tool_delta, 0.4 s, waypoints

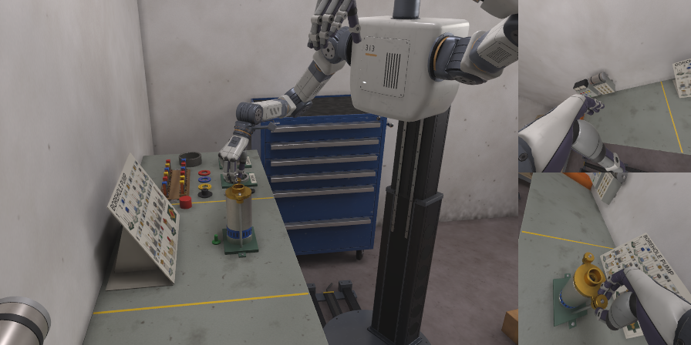R -80 580 1333, 0 100 0, -56 0 -83, 19, tips 14 29 124, 24 64 125, 6 63 125, -9 41 57, -21 40 52. L 146 92 872, 0 100 0, 79 0 61, 96, tips 15 12 123, 21 -106 124, 4 -106 125, -13 -107 122, -28 -104 102. Base. Camera 1589, 0 39 92, 100 1 0

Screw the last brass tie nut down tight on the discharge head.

R500501499500500602485t504511497i499493498m500496499r499501499l500500500 L499500500500500500500 B500500500
